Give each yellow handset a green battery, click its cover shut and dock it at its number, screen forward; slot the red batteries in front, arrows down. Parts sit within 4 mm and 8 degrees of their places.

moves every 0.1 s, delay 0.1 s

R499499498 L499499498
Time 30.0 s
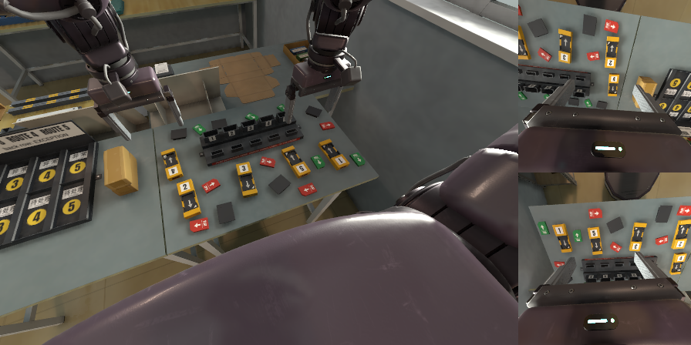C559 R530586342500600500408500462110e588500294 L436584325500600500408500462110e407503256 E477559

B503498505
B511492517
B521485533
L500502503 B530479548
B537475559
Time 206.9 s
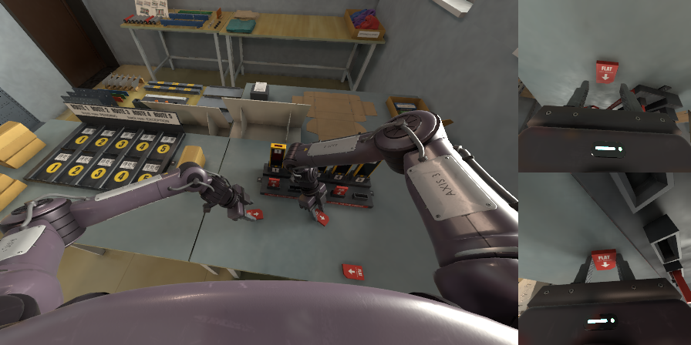C555 R557675319537587466569499573041e567562305 L492666320550586507486500599058e395590277 E500554

R501486499502500500490
R501480504512504499500
R502477508522508498500e526473496
R502479511528510498500
R501483513531512499500
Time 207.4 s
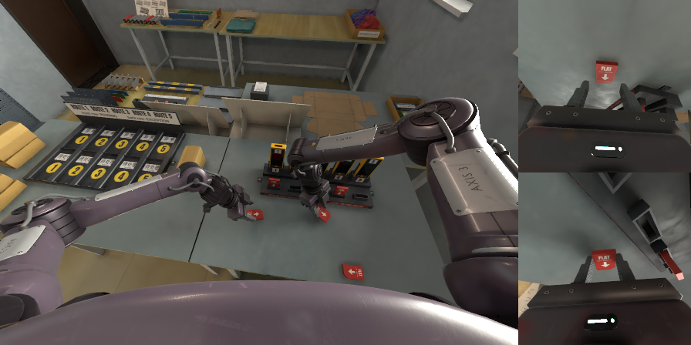C555 R557667322537592484574482565041e578551303 L492667320550586507486500599058e395590276 E500554

R500486513532513502500
R500487513532512504500e525496489
R500487514532512506500e527506487
R499488514532511509500e530513485
R499489513531510511500e533520480
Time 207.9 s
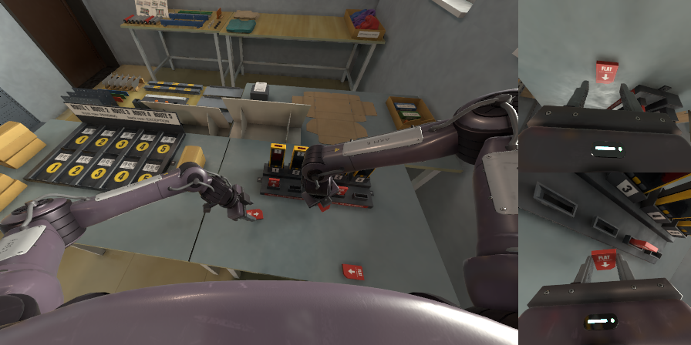C555 R557659330532589532588460526041e593550296 L492666320550586507486500599058e395590277 E500554

R500488514530510512500e532519479
R501490513527508513500
R499491511525506513500
R499492508520505511500
R500494506513503507500
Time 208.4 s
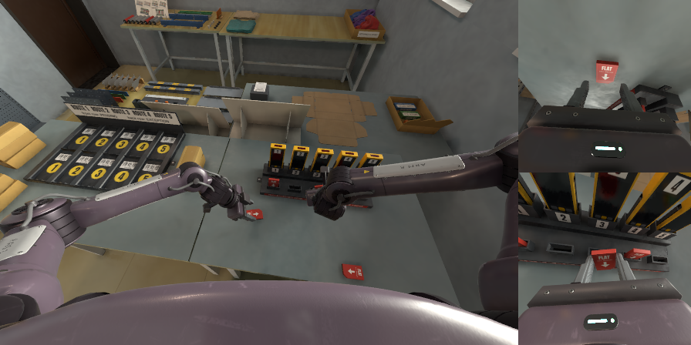C555 R556654337521569569597477493041e605553287 L492666320550587507486500599058e395590277 E500554

R499496505509501505500e493487505
R498498503507500505500e498493502
R497499502506500505500e509507492
R499497502506500505500e516519485 Le501503500
R501496502507501505500e515524484
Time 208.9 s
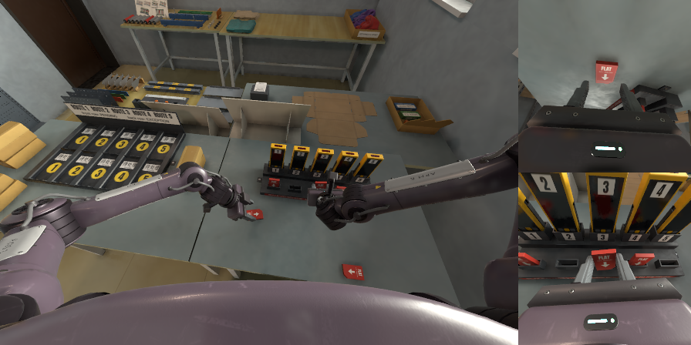C555 R556652340516560578599489488041e608553284 L492666320550586507486500599058e395590276 E500554

R502497504508501505500e506524493
R501501507510501505500e496525500
R500502507508500505500e495520503
R500502503504500503500e498512500
R499501500
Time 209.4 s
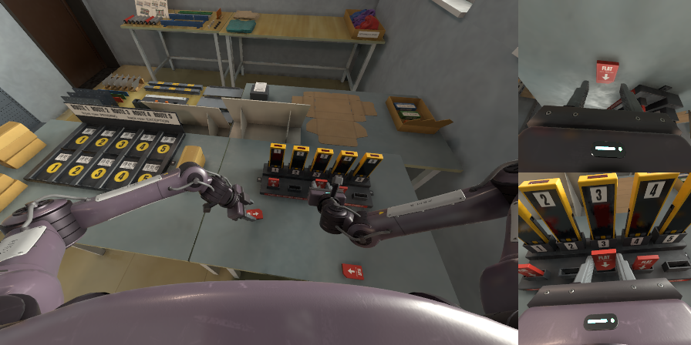C555 R557653343512551585599500486041e609564282 L492666320550587507486500599058e395590276 E500554

R499500498501500500500
hold
hold
hold
hold
hold
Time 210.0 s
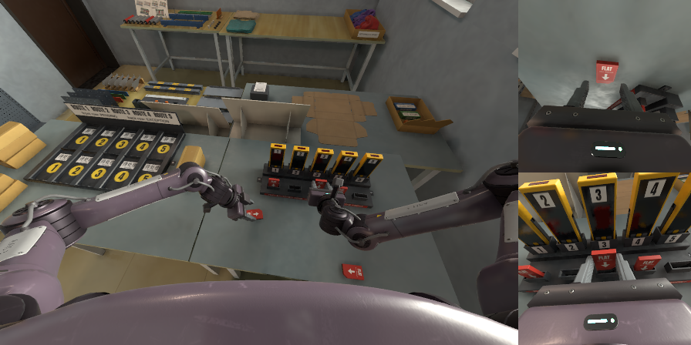C555 R556653343512550586599500486041e608564283 L492666320550586507486500599058e395590277 E500554

hold
R499499498
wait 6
R499503498e502507496
R499508497499500500500e502511495
R500510497e501510496
R500509498e499510498
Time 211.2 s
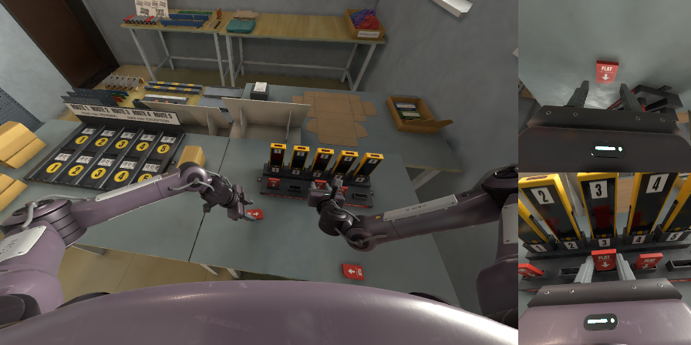C555 R556656342512551585599500486041e608568282 L492666320550586507486500599058e395590277 E500554

R499509499e498511498
R499509498e499511497
R499507498e500510496
R500504498e501507496
R500501498e501504497
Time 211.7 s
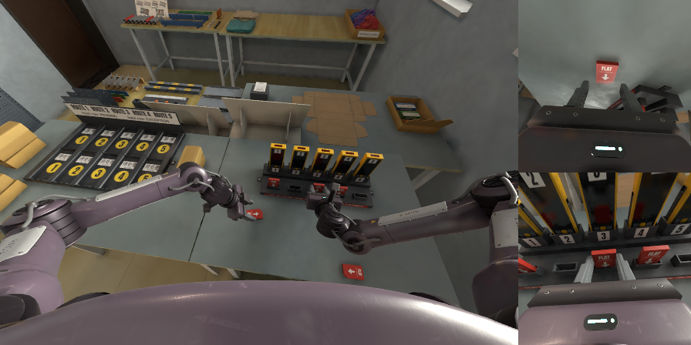C555 R556661342512551585599500486041e608573280 L492666320550586507486500599058e395590276 E500554

hold
hold
R500501499500500499514
hold
hold
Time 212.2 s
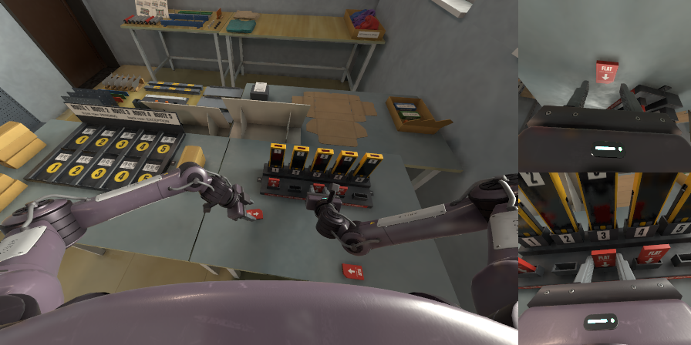C555 R556661343512550586599500486041e608573281 L492666320550586507486500599058e395590277 E500554

R500500499499500500500
hold
hold
R499497495
R499494492
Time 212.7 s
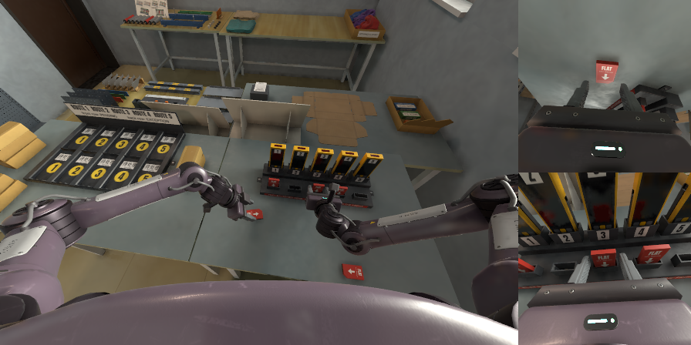C555 R556661342512551585599499486055e608573280 L492666320550586507486500599058e395590277 E500554

R500488485499501504500e513499485
R503480475496503512500e530496462
R507481466493506521503e540489442
R510488462490508528500e538480433
R512496460487510531500e529472437
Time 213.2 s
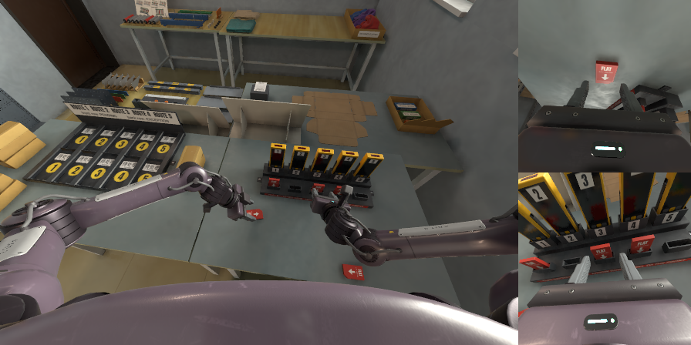C555 R558653330505560580595521478055e623568258 L492666320550586507486500599058e395590276 E500554

R513501460484511531500
R512504460482513530500
R512505459480514528500
R512506458479515527500
R513506457478516526500
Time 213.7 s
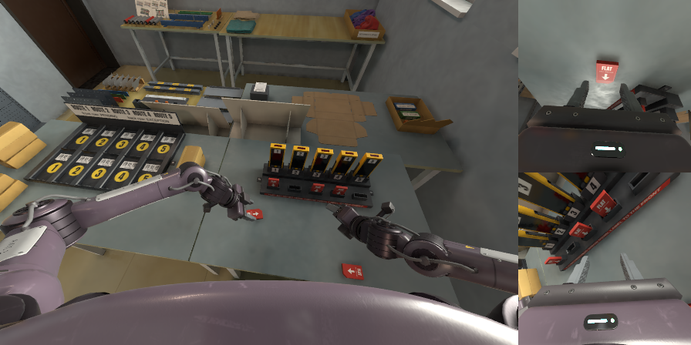C555 R565654309482579559564555446058e629553229 L492667320550586507486500599058e395590277 E500554

R513507457477517523500
R513508458475518521500e496493476
R513510458473518520500
R513510458473518518500
R513511460474517515500
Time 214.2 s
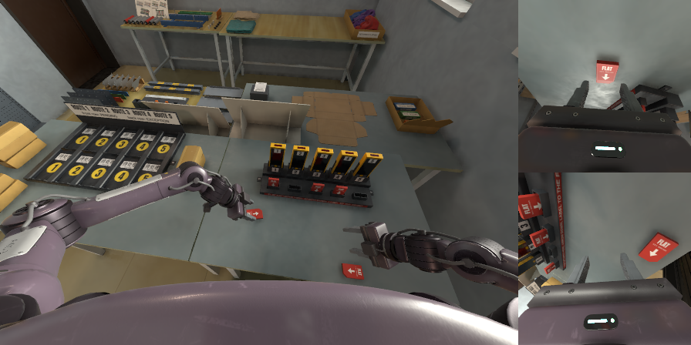C555 R572658287462588530518539409058e627547216 L492666320550587507486500599058e395590277 E500554

R512512463475516512500
R509512470479513509500
R506512478484509506500
R503510486490505503500
R501506494496502501500
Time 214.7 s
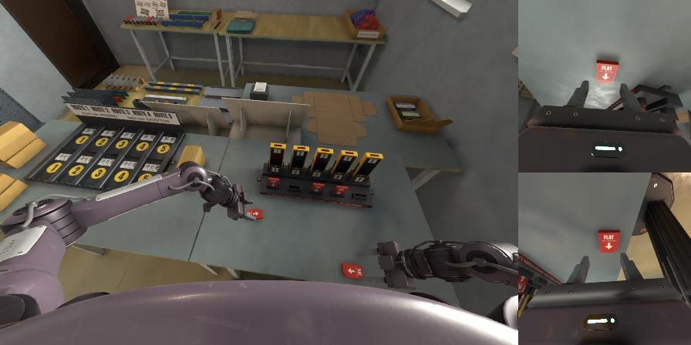C555 R578665271451587507490502401058e627547219 L492666320550587507486500599058e395590277 E500554

hold
R499500499
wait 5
R499499500
hold
hold
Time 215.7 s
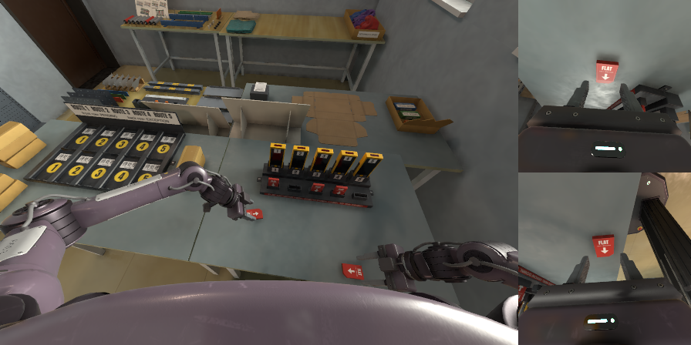C555 R578666270450587506489500401058e628548220 L492666320550587507486500599058e395590277 E500554

hold
R499510499 L499509500500501500500
R499520499500501500500 L498519500
R499520499 L498520499500501500500
R499515499500500500460 L498516499500501500460e505502502
R499508499500500500460 L499509499500500500460
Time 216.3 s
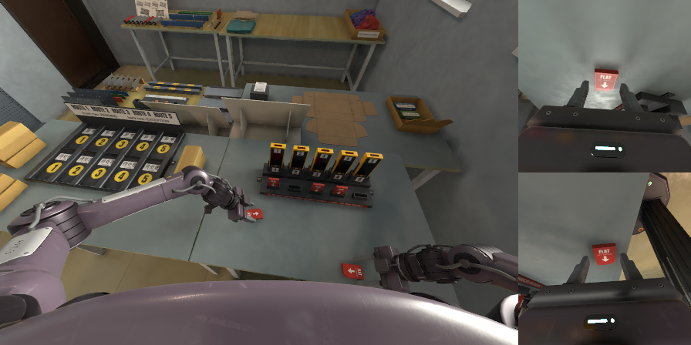C555 R578674270450586506488500401058e629551226 L491673320550587506488500599058e396592277 E500554

R499502498500500500460 L499502499500500500460
hold
hold
L499499500501500500460
L499499500501500500490
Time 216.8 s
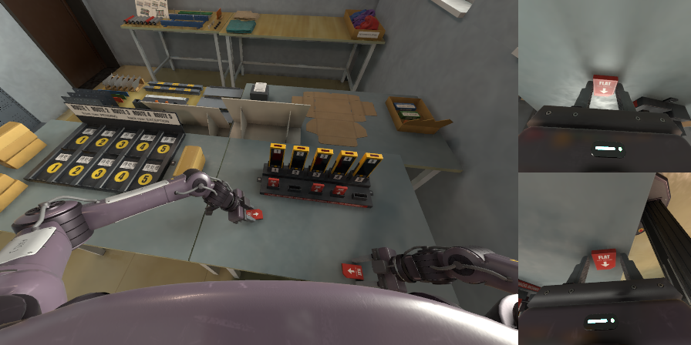C555 R578675270450586506488500401051e629552227 L491675320550587506488500599041e397592277 E500554

R499499500500500499460 L499499499500500500490
R499498500500500499490 L499498499500500500490
R499493499500500500490 L499493499
R500486501502499500490 L501486500502501500500
R503475512511494496500e496493477 L508475504511507502500
